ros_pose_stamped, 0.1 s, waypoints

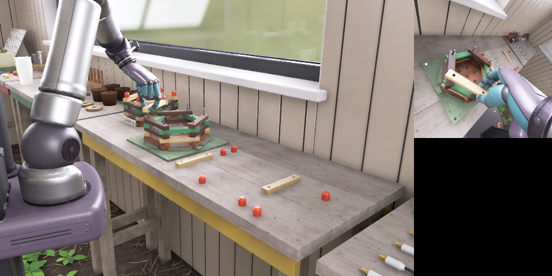R 347 360 130, 0 3 -100, 74 -68 -2, 15, tips 15 34 125, 22 65 125, 4 65 126, -10 40 66, -22 39 60. Base. Camera 91 -819 422, 34 88 -32, 93 -36 -1
pose: {position: {x: 0.3472, y: 0.3600, z: 0.1301}, orientation: {x: -0.915, y: -0.402, z: -0.003, w: 0.013}}
gripper: {position: 0.0153}
thumb: {thumb_x: 0.0150, thumb_y: 0.0344, thumb_z: 0.1254}
index: {index_x: 0.0218, index_y: 0.0646, index_z: 0.1254}
middle: {middle_x: 0.0041, middle_y: 0.0650, middle_z: 0.1257}
ring: {ring_x: -0.0100, ring_y: 0.0398, ring_z: 0.0663}
little: {little_x: -0.0216, little_y: 0.0392, little_z: 0.0597}
base: {forward: 0.0000, left: 0.0000, turn_left: 0.000}

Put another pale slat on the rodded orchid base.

pose: {position: {x: 0.3474, y: 0.3600, z: 0.1144}, orientation: {x: -0.909, y: -0.417, z: -0.007, w: 0.017}}
gripper: {position: 0.0014}
thumb: {thumb_x: 0.0149, thumb_y: 0.0490, thumb_z: 0.1212}
index: {index_x: 0.0212, index_y: 0.0574, index_z: 0.1233}
middle: {middle_x: 0.0044, middle_y: 0.0587, middle_z: 0.1234}
ring: {ring_x: -0.0101, ring_y: 0.0404, ring_z: 0.0663}
little: {little_x: -0.0214, little_y: 0.0393, little_z: 0.0597}
base: {forward: -0.0009, left: 0.0003, turn_left: 0.000}
